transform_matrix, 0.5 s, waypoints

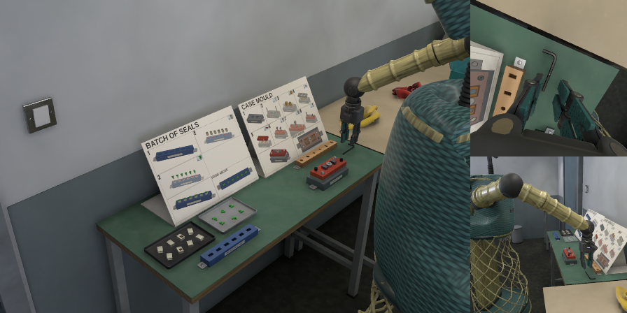R 817 -319 69, 2 -4 -100, -90 -43 0, 29. Base. Camera -655 904 1058, 78 -37 -50, -43 -90 0
matrix: 0.433 -0.901 0.019 0.817 -0.900 -0.433 -0.043 -0.319 0.048 0.001 -0.999 0.069; gripper: 0.029
base: 0.000 0.000 0.000

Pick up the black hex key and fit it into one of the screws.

matrix: 0.371 -0.928 0.002 0.830 -0.928 -0.371 -0.004 -0.342 0.005 0.000 -1.000 0.041
